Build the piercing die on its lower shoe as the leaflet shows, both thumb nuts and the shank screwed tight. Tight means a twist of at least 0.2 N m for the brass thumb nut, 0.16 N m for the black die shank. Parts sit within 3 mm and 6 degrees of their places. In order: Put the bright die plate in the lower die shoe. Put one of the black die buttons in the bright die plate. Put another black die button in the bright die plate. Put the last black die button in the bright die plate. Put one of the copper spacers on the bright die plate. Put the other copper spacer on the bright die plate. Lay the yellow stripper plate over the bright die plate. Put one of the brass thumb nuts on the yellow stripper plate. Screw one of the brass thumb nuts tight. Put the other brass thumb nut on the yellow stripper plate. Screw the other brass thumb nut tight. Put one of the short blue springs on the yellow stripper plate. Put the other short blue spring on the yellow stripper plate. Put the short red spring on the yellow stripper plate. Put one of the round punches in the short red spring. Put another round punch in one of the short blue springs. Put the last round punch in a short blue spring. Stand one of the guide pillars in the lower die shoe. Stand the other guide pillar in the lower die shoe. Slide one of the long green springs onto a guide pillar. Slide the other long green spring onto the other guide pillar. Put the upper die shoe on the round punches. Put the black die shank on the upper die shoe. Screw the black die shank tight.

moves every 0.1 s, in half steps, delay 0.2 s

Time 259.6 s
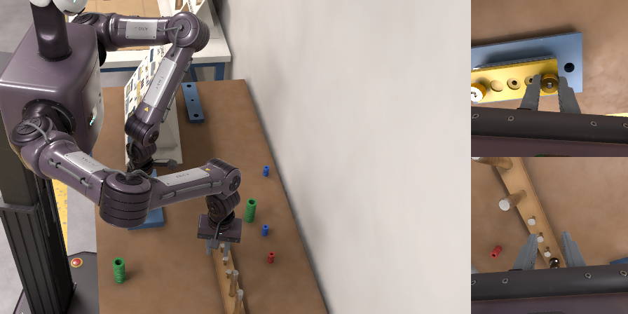C545 R512821471500600500400500508034e460720428 L455839530500600500501500400023e482712568

L498500502500392500500
L498500502500392500500
L496500502500392500500
L496500502500392500500
L498498502500394500500e506526522
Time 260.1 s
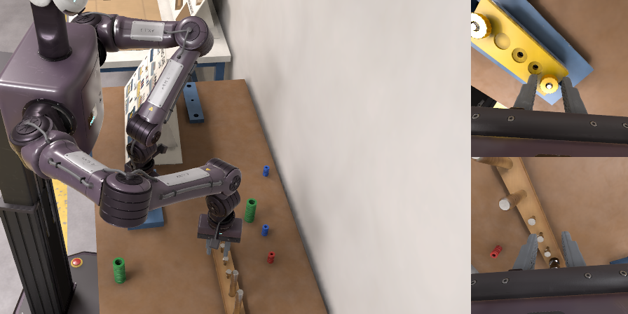C545 R512821471500600500400500508034e460720428 L455839530500600500582500443034e486721576

L498498500500392500500
L498500502500392498500
L498500502500392500500
L498500502500392500500
L498500502502392500500
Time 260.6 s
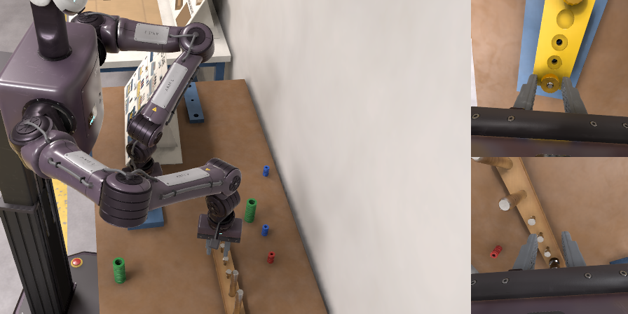C545 R512821471500600500400500508034e460720428 L455839530500600500591500542034e488730582

L498498500500392500500e499526514
L498498500500394498500
L498500502500394500500
L498500502500392500500
L498500504502392500500e500504502
